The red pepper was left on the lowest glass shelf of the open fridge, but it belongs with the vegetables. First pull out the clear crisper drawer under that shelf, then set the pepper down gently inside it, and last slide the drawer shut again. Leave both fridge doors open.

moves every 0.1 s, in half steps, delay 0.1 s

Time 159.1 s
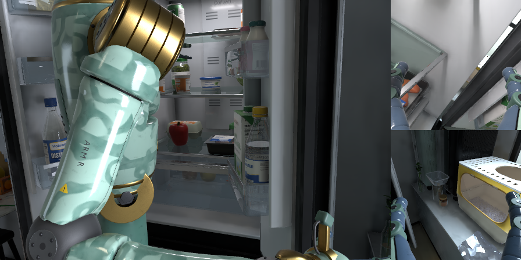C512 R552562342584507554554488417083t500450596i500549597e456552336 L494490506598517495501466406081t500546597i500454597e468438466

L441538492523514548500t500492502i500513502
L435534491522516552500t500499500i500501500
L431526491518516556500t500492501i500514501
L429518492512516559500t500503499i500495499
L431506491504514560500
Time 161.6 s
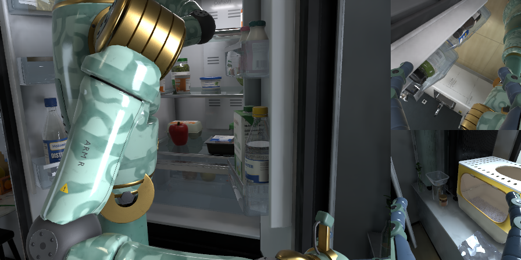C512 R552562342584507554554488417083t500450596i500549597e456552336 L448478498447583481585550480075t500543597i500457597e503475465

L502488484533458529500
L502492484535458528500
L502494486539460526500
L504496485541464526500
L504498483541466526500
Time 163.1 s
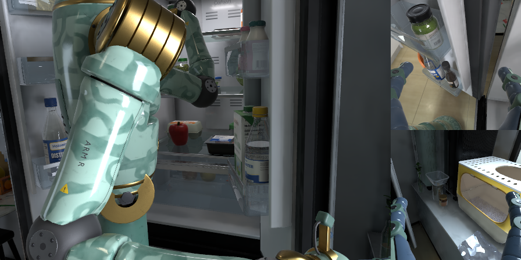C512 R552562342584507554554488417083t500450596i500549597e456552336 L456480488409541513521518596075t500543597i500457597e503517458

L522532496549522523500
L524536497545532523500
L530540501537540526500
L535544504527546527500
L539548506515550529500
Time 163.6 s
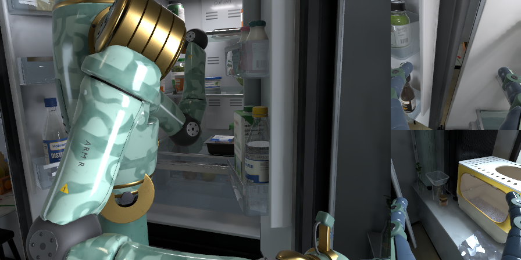C512 R552563342584507554554488417083t500450596i500549597e456552336 L465491488415505553552486584075t500543597i500457597e486545443

L541552508505550532500
L545558509498550534500
R498498500 L549562509492548537500
L551566509486544538500
L551570507484542540500
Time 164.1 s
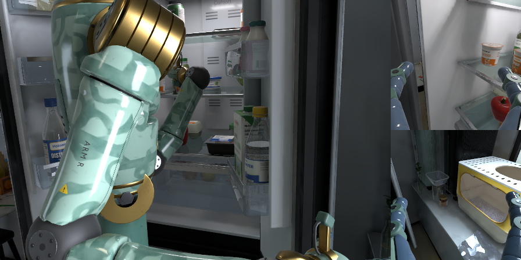C512 R552562342584507554554488417083t500450596i500549597e456552336 L477505491445486582583507556075t500543597i500457597e467556432

L551574505482540542500
L551580505481538544500
L551584505481536546500
L549588503483536548500
L546594501483534548500
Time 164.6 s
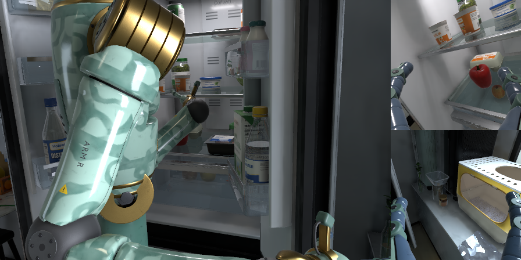C512 R552562342584507554554488417083t500450596i500549597e456552336 L492526492484487598585549520075t500543597i500457597e449559425

L542598499483532550500
L536600500485532550500e458496519
L532602503488532552500
L527606507489530551500
L521608510492530553500
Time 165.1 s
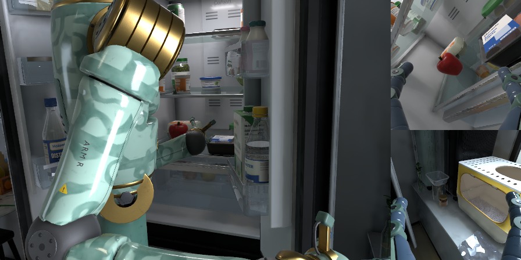C512 R552562342584507554554488417083t500450596i500549597e456552336 L503554492517501599554583490075t500543597i500457597e438558428

L511608513494530553500
L504606518496530553500
L498598522497526549500
L493586527497522545500
L491564525498518534500
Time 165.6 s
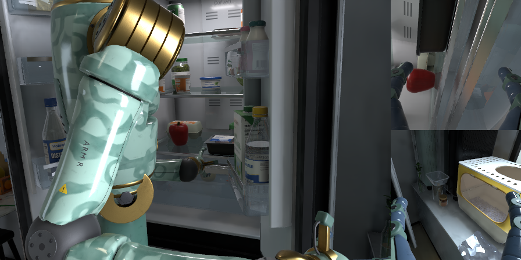C512 R552562342584507554554488417083t500450596i500549597e456552336 L505582496538519591506597477075t500543597i500457597e433557436

L490544519499512524500
L493522511500506514500
L498506502
hold
hold
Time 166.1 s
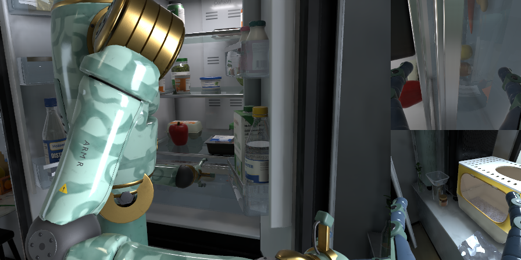C512 R552562342584507554554488417083t500450596i500549597e456552336 L504590500541526588489597477075t500543597i500457597e432556441

hold
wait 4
L506500515t500488500i500511500
L514502535
L521502546t500490499i500510499
L523504548t500495499i500510499
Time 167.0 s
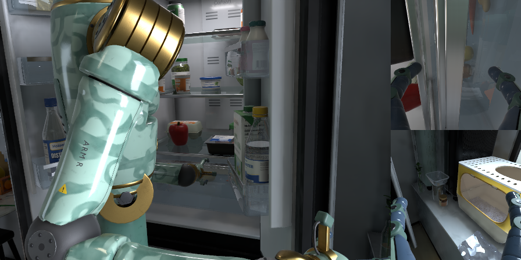C512 R552562342584507554554488417083t500450596i500549597e456552336 L506591505541526588489597477055t500533597i500466597e434556443

L521504544t500496500i500511500
L516502536t500496500i500512500
L508500519t500495500i500512500
Lt500493500i500511500
Lt500489500i500499500
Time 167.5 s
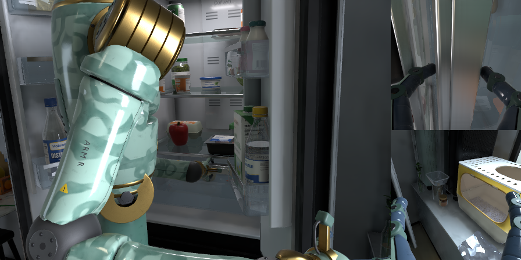C512 R552562342584507554554488417083t500450596i500549597e456552336 L511592513541526588489597477036t500526596i500479597e442555449

Lt500488500
Lt500498499i500509497
Lt500491496i500527490
Lt500480489i500540476
Lt500474484i500543466
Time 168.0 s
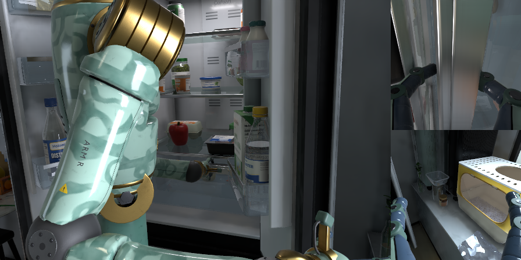C512 R552562342584507554554488417083t500450596i500549597e456552336 L511591513541525588489597477024t500516595i500480597e442555449

L498502498
L498502496t500475485i500543465
L493502487
L489502473e481500492
L481502458496500500500
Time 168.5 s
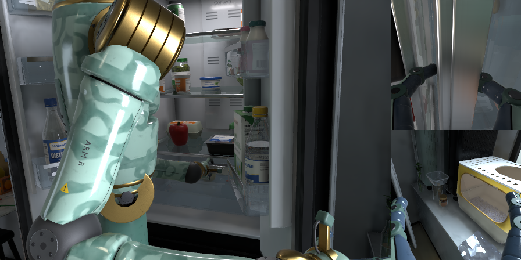C512 R552562342584507554554488417083t500450596i500549597e456552336 L510592512541524588489597479023t500514594i500480596e441555449

L478502444
L475502434
L472502429
L470502425
L470502425
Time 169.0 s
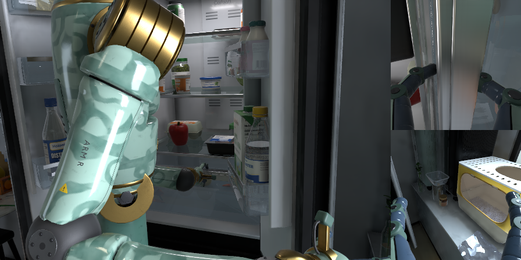C512 R552562342584507554554488417083t500450596i500549597e456552336 L503591495541523588490597479023t500513594i500480596e431556439

L472502425
L472502425
L472502425
L472504425t500477486
L472504425
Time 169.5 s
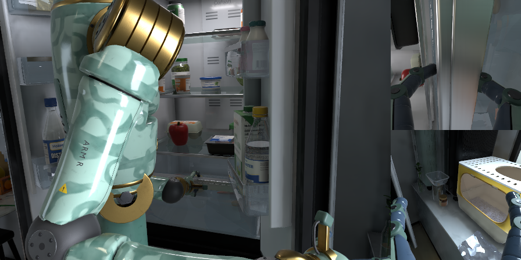C512 R552562342584507554554488417083t500450596i500549597e456552336 L497591478541523588490597479023t500513594i500480596e424554430

L472504425
L474502430
L477502438
L483504452
L488504465
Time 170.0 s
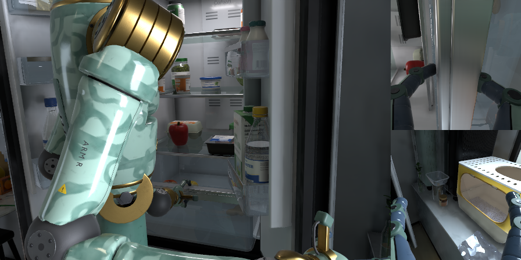C512 R552562342584507554554488417083t500450596i500549597e456552336 L490591461541523588490597479022t500513594i500479596e418551421

L494502481
Lt500478487i500544464
hold
hold
Lt500480489i500543467
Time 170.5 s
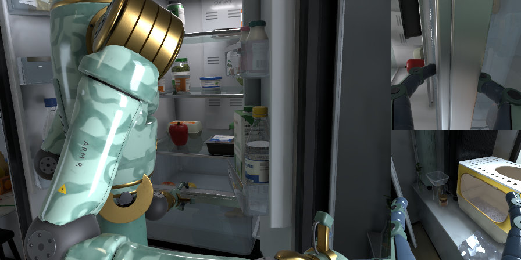C512 R552562342584507554554488417083t500450596i500549597e456552336 L489591458541523588490597479022t500513594i500479596e417550419

Lt500487495i500538477
Lt500509505i500519497
Lt500539500i500474501
Lt500552490i500454489
Lt500545482i500451482
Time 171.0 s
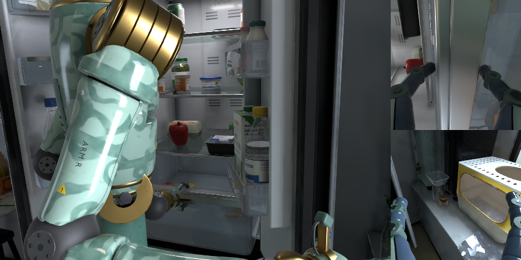C512 R552562342584507554554488417083t500450596i500549597e456552336 L489591457541525588490597478057t500537599i500470600e416550418

L500500502t500525483i500468481
hold
hold
L500496500492500501500
L502492498484500500500i500498498
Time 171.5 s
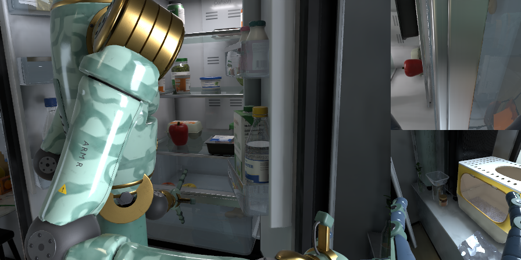C512 R552562342584507554554488417083t500450596i500549597e456552336 L489592457541526587489597476083t500573580i500428581e416550418

L504486496476500501500
L503482494470498501500
L504478496464496500500e489492489
L504476498462494500500
L504476502464494502500
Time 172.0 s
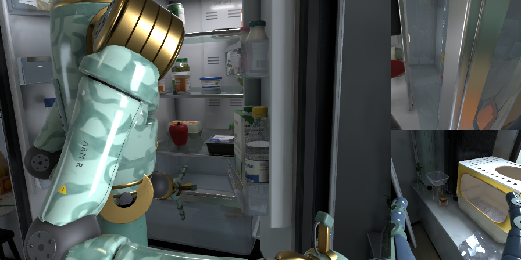C512 R552562342584507554554488417083t500450596i500549597e456552336 L490588456539548578490587451083t500573579i500427579e414548415

L503476506464492502500
L503474512464488500500
L504472518464486500500
L505472526464484500500
L506470534466482498500
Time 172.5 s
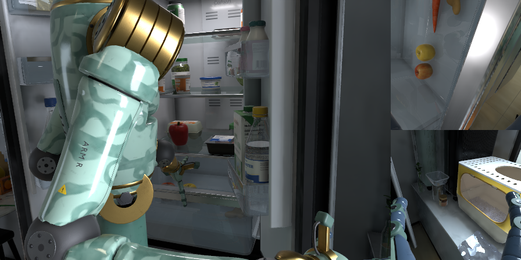C512 R552562342584507554554488417083t500450596i500549597e456552336 L490581458532572561496566425083t500573579i500427579e415549416

L505468546469478495500e541524530
L504464560473474495500e548524537
L502462578479470492500e555524544
L502464592487468487500
L499466601492466485500
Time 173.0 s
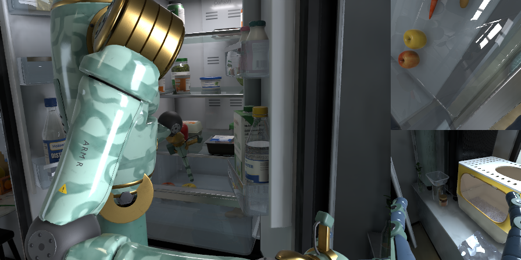C512 R552562342584507554554488417083t500450596i500549597e456551336 L491572474524584549518545413083t500573579i500427579e427555424

L495468603496466482500
L489470604500468480500
L485474602502468480500
L480478597504468477500e523496546
L478480595505470475500
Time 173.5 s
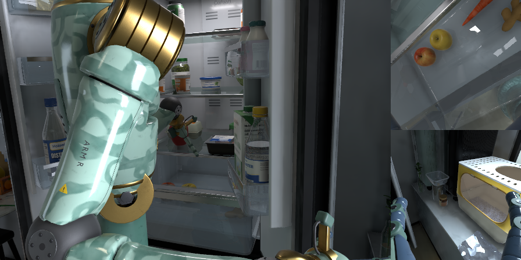C512 R552562342584507554554488417083t500450596i500549597e456552336 L489565502523581554551537422083t500573579i500427579e440558437

L474482591507472473500
L472484590507474473500
L471486588507476473500
L469488586507476471500
L467488582507478469500
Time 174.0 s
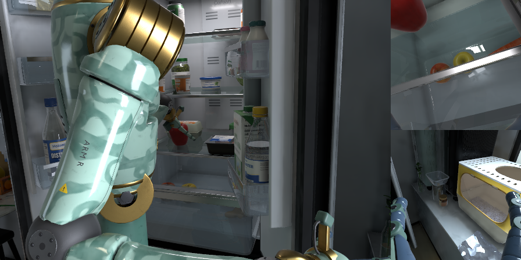C512 R552562342584507554554488417083t500450596i500549597e456552336 L482561529528570565578523442083t500573579i500427579e445555449

L466490580509480469500
L466492576509482471500
L469492570507484471500e500486536
L476492555505486475500
L480494538504490481500
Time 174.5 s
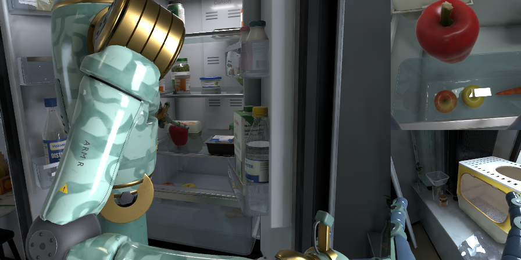C512 R552562342584507554554488417083t500450596i500549597e456552336 L474559548533559574590505456083t500573579i500427579e447553457

L490496519
L496498504
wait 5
L498498496
hold
L500498496
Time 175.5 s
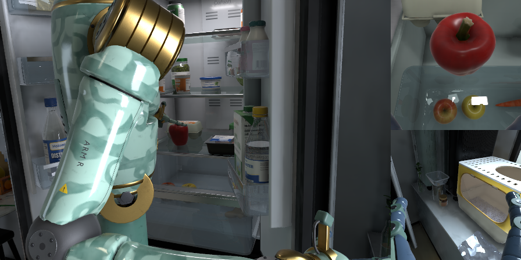C512 R552562342584507554554488417083t500450596i500549597e456552336 L473559552534556575591500459083t500573579i500427579e447551460

hold
L502500500t500497503i500506505
L509506513t500488510i500512510
L517514526i500512509
L524520536t500491506i500512508
L526522537t500496503i500511507
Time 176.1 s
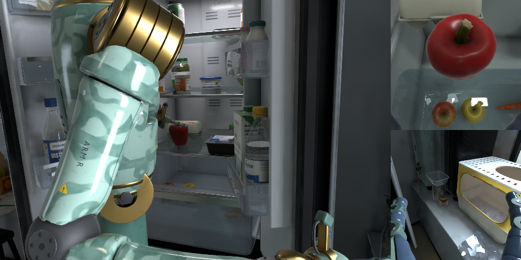C512 R552562342584507554554488417083t500450596i500549597e456552336 L475561555534556575591500459083t500562588i500438589e450549464

L524520534t500494504i500512507
L519516528t500485507i500511505
L510508515i500511503
Lt500490503i500512501
Lt500495501i500499500
